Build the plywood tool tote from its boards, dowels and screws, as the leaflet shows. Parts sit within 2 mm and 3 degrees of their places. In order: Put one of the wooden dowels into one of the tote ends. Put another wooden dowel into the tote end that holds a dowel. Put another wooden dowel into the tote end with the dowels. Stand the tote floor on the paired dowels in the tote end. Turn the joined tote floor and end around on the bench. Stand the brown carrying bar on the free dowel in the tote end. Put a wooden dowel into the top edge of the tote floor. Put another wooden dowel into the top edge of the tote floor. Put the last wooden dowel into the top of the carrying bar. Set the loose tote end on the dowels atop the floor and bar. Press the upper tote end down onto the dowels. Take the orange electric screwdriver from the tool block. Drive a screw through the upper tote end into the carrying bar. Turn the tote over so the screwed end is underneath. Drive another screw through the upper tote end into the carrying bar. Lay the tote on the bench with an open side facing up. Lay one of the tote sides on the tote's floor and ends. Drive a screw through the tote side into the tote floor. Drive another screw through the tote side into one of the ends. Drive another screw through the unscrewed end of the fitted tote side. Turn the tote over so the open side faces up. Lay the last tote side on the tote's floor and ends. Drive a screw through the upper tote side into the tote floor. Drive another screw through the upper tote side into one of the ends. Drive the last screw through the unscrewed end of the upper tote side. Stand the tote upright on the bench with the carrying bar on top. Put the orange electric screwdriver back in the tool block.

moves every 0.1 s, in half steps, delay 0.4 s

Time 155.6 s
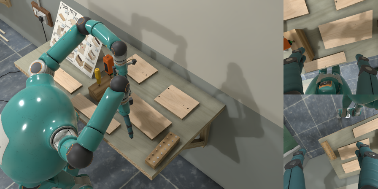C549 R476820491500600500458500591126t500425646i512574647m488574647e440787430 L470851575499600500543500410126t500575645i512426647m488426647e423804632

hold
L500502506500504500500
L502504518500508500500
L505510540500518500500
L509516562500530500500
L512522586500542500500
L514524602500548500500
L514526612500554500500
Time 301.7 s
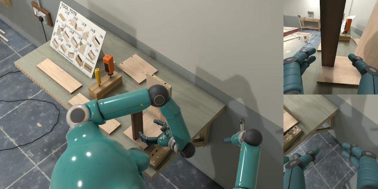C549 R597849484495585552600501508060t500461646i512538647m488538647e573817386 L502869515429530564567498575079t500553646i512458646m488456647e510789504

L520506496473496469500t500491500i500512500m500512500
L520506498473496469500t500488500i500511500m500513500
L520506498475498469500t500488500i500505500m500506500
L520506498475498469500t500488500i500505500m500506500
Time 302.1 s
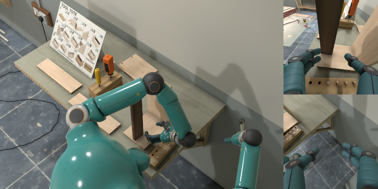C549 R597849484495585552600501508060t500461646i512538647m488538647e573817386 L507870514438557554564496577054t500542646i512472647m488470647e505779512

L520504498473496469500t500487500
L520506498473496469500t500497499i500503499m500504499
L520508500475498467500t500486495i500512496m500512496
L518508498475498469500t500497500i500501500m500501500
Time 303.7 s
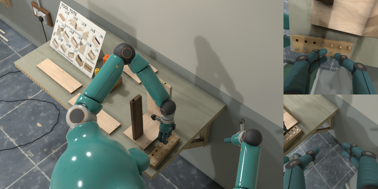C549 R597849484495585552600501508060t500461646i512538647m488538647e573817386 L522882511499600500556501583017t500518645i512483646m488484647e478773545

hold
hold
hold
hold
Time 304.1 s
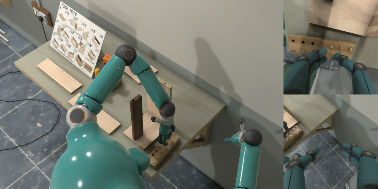C549 R597849484495585552600501508060t500461646i512538647m488538647e573817386 L522885511500600500556500583017t500518645i512483646m488484647e479774545

hold
L498500502
hold
L496502504
L492504506
L492510506
L494514506
L496518504
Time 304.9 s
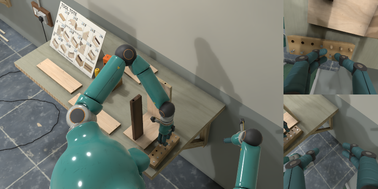C549 R597849484495585552600501508060t500461646i512538647m488538647e573817386 L522885511500600500556500583017t500518645i512483646m488484647e478775545

L498520502
L500518500
L500516498
L500512500
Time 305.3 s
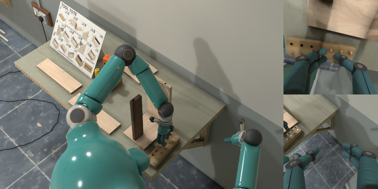C549 R597849484495585552600501508060t500461646i512538647m488538647e573818386 L520887512500600500556500583017t500518645i512483646m488484647e478776546

hold
L500504500
Li500499501
Lm500499500
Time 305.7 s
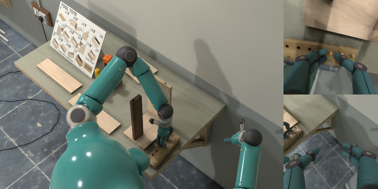C549 R597849484495585552600501508060t500461646i512538647m488538647e573817386 L520891512500600500556500583017t500518645i512484646m488484647e480778546

hold
Li500498501
hold
L500502502t500496500i500504500m500504500
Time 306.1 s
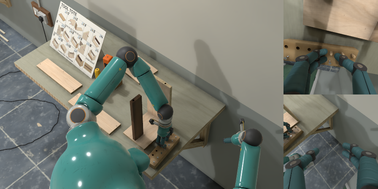C549 R597849484495585552600501508060t500461646i512538647m488538647e573818386 L520891512500600499556500583017t500518645i512484646m488483647e480778546

L500498502
L500496500t500495500i500505500m500505500
Lt500495500i500505500m500505500
Lt500495500i500505500m500505500
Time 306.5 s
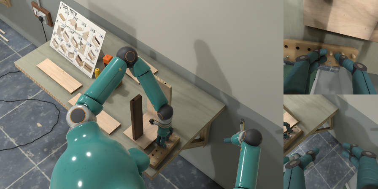C549 R597849483495585552600501508060t500461646i512538647m488538647e573818386 L520891512500600500556500583017t500518645i512484646m488483646e480778546

Lt500495500i500505500m500505500
Lt500495500i500505500m500505500
Lt500501500i500500499m500505500
Lt500497498i500503498m500501499
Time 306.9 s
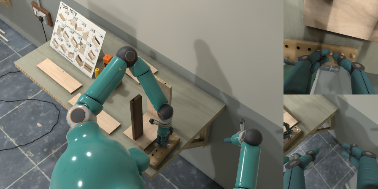C549 R597849484495585552600501508060t500461646i512538647m488538647e573817386 L520890512500600500556500583005t500512645i512489647m488489647e480778546

Lt500496498i500504498m500501499
Lt500495498i500505499
hold
hold
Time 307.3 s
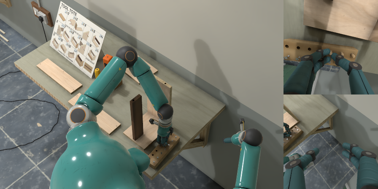C549 R597849484495585552600501508060t500461646i512538647m488538647e573817386 L520890512500600500556500583000t500510646i512491647m488494647e479778546

L500496500
L500490500i500505498
L500480500
L500472500
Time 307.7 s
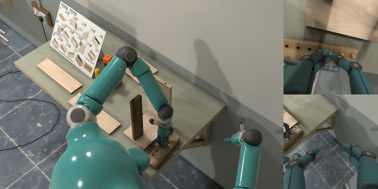C549 R597849484495585552600501508060t500461646i512538647m488538647e573817386 L520890512500600500556500583000t500508645i512491647m488495646e479778546

L502462500500502502500
L502452500500506502500e484468494
L504440498500508500500e478464494
L504428498500512500500
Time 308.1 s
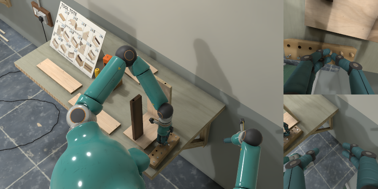C549 R597849484495585552600501508060t500461646i512538647m488538647e573817386 L520887512500600500556500583000t500508645i512491647m488495646e478776546

L506420498500516500500
L508414496500518500500
L508412496500518502500
L508412498500520502500
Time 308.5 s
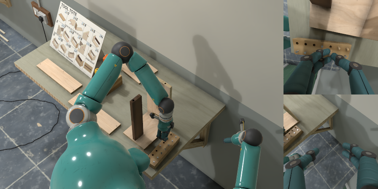C549 R597849483495585552600501508060t500461646i512538647m488538647e573817386 L521876512500600500560500580000t500508645i512491647m488495646e472768546

L504414504500520500500
L500414514500520500500e464472497
L495420526500520500500
L493420534500522500500
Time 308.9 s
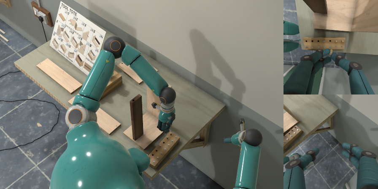C549 R597849484495585552600501508060t500461646i512538647m488538647e573817386 L522857512499600500570501572000t500508645i512491647m488495646e465762545

L489424540500522502500
L487424544502522502500
L485430550502522500500t500497499i500506497
L483436554500522500500
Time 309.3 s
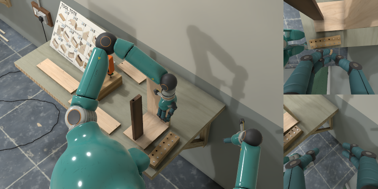C549 R597849483495585552600501508060t500461646i512538647m488538647e573817386 L522839515500600500580500560000t500508645i512491647m488495646e456757546

L477446562500520500500
L475454569500520500500e458502509
L474460573500518502500
L472460575500518502500
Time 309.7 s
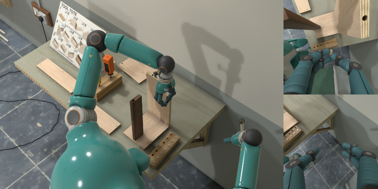C549 R597849483495585552600501508060t500461646i512538647m488538647e573817386 L520823526500600500589500546000t500508645i512491647m488495646e447757549

L474464575502518500500
L474468573502518500500
L477482560500514500500
L483496546500510500500
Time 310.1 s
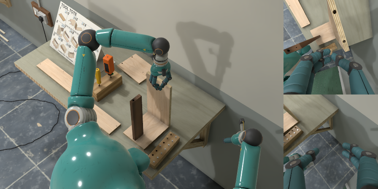C549 R597849484495585552600501508060t500461646i512538647m488538647e573817386 L514813541499600499595501533000t500509645i512492647m488495646e439759551

L491512528502506500500
L494522514502504500500
L498524506
L500516502
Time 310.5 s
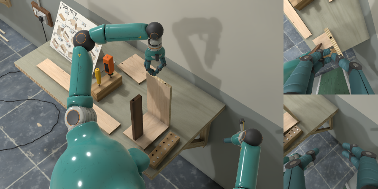C549 R597849484495585552600501508060t500461646i512538647m488538647e573817386 L509807555500600499598500521000t500509645i512492647m488495646e435761553

L500508500
hold
hold
hold
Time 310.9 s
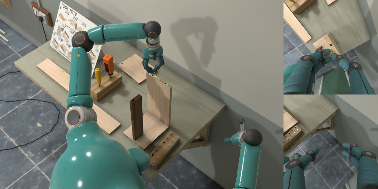C549 R597849484495585552600501508060t500461646i512538647m488538647e573817386 L508811558500600500598500519000t500509645i512492647m488495646e434763554

hold
L500502500500500502500
hold
L500504504502500502500
L498506506502500504500
L498508506502500506500
L498508506502500504500
